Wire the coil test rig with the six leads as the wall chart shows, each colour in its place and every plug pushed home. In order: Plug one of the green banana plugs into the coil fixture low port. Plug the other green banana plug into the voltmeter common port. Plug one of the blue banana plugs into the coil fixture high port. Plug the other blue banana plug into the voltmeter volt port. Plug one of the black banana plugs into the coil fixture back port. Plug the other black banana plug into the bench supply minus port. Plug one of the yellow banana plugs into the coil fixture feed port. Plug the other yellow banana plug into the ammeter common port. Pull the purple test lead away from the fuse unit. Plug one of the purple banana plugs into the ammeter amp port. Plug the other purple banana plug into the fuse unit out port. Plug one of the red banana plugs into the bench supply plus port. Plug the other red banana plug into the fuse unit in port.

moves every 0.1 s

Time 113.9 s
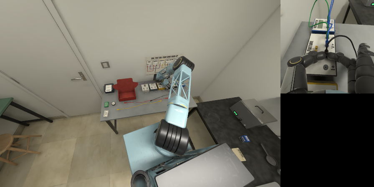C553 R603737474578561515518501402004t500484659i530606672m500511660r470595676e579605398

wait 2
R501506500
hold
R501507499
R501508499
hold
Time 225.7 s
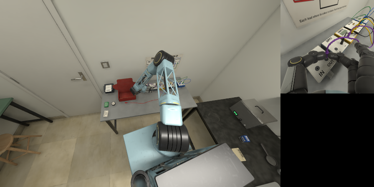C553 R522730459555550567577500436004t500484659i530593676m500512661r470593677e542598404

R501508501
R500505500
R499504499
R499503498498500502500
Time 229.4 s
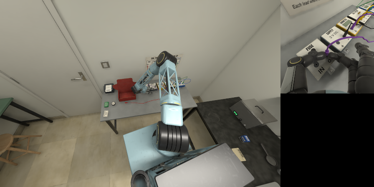C553 R521737459550561561577500436007t500483658i530596676m500514661r470596676e547598404

R500491500t500492499i500517491m500508499r500523486
R499485500t500494499i500516490r500517488
R499478500t500497500i500514489r500511491e505484496
R499469498499500500500i500511491r500508494
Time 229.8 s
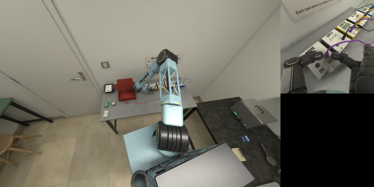C553 R521732459550561561577500437021t500477658i530617663m500521660r470619662e548594403

R502462494497501501500i500507494r500505496
R508459488493502502500
R515460482488503503500r500501499
R521463477484504505500i500501499e534454476
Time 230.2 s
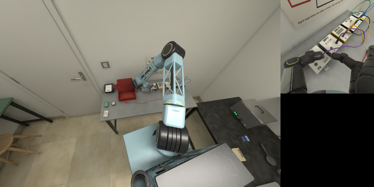C553 R524716454550567555576496435022t500476658i530624658m500521660r470624658e555577397

R524466475482505506500e538457474
R526468474481506506500e538461472
R526468474480505506500e536464471
R526468473480505506500e535469470
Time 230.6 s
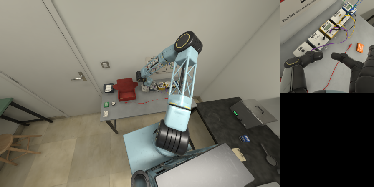C553 R534703443547582533573485433022t500476658i530625657m500521660r470624657e569561386

R526468473480505506500e534473471
R526469473480506506500e534479472
R526469474480506506500
R524471476481507506500
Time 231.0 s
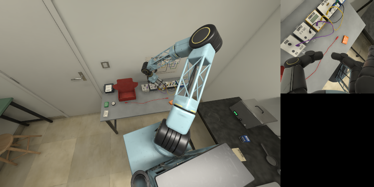C553 R543692433543590511570475433022t500476658i530625657m500521660r470624657e583550374

R519475478483508506500
R509484485489511506500
R499494491495514505500
R490502496499517504500
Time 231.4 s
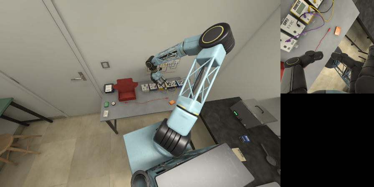C553 R548683425534593489563469429022t500476658i530625657m500521660r470624657e589548369

R486506498502519503500
R484506500503520503500
R484506500504519503500
R484506500504519503500
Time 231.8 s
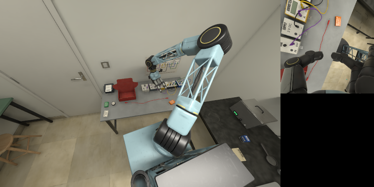C553 R542685424526595484542474413022t500476658i530625657m500521660r470624657e588550371

R484507499504519503500e502504502
R484506500504519504500e503504502
R485506500504519504500
R484506500504519504500
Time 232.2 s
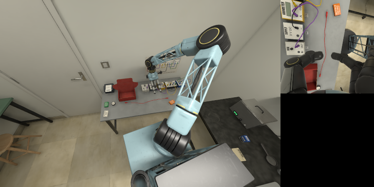C553 R535688424518597484518480404022t500476658i530625657m500521660r470624657e588551372

R484507499504519503500
R484506499504519503500
R484506499504519503500
R484506499505519504500
